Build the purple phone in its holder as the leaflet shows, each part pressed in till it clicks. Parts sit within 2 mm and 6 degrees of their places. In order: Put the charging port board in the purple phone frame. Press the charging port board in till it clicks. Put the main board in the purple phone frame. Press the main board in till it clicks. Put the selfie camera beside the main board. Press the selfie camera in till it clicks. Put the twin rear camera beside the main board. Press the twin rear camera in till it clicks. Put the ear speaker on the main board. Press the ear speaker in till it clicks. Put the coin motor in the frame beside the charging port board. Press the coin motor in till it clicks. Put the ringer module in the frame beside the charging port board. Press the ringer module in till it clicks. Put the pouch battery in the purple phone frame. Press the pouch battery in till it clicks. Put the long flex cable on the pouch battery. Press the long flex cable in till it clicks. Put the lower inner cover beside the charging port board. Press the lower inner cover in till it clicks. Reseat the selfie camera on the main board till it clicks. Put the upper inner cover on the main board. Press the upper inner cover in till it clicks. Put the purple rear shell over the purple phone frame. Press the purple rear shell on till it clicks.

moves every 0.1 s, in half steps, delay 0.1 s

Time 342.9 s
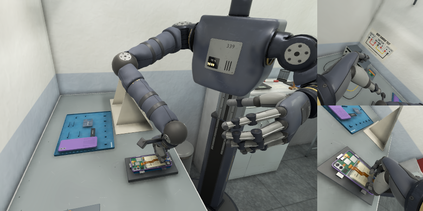C526 R506630391503600502465500594000t517536606i518557608m506543574r490540566l479539560e472545419 L539542329412532534536501593096t515512623i521394624m504394625r487393622l472396602e649580353

R479504488495500508500t500501500i500495500
R485504493t500497500i501495499
R492504495t501500499i501497498r500500499l500500499
R496506498t500501500i500498499r499500500l499500500
R500508500t500504500i500499500r499500500l500499500
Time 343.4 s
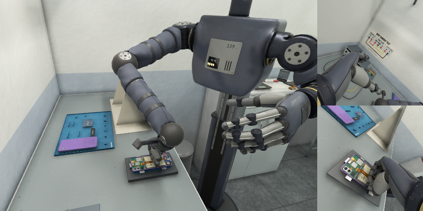C526 R503631389501600500465500594000t518537606i519552607m506543574r490540566l478539559e472545419 L539542329412532534536501593096t515512623i521394624m504394625r487393622l472396602e649580353

R502510502t500504501r500500501l500500501
R502510502t500504501l501500500
R502510500t500504500
R500510500500500500500
R500512502t500499500i500500501r500500499
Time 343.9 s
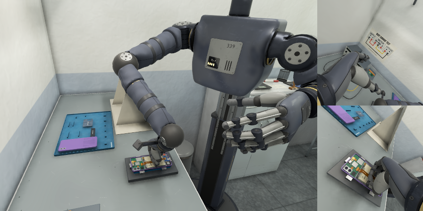C526 R503631389500600500465500594000t517540606i519552607m506543574r490540566l479539560e473545419 L539542329412532534536501593096t515512623i521394624m504394625r487393622l472396602e649580353

Rt500502499i500498500m500500499r500500498l500500499
Rt501503498i501496499m500500497r500500497l500500497
R500506500i500497499m500500498l501500498
R494484499500502500500t500499500i499502500r500500499l501500499
R482458500496508500500t500491503i498512502m500500501r500500501l500500501
R451444504484518505500t500486501i498517501m500500502r500500502l500500502
R421446511471528512500t500486502i498515501m500500502
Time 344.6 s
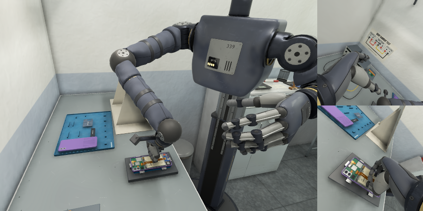C526 R498624389498600495471504596004t517533607i518561608m506543573r490540565l479539558e467540423 L539542329412532534536501593096t515512623i521394624m504394625r487393622l472396602e649580353

R404462518456534518500
R398478521446540523500t499496500
R395490525446546521500i500501500
R395494531450550516500
R394494539463558505500t500500499
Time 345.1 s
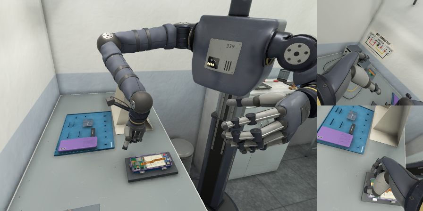C526 R469618394471586457505546589017t517524607i517569608m506543574r490540566l479539559e450531452 L539542329412532534536501593096t515512623i521394624m504394625r487393622l472396602e649580353

R393496549477566492500e477492608
R399500560485570483500e485492601
R406502564492570477500e494500592
R420504567505564466500e499502564
R432508570516556457500
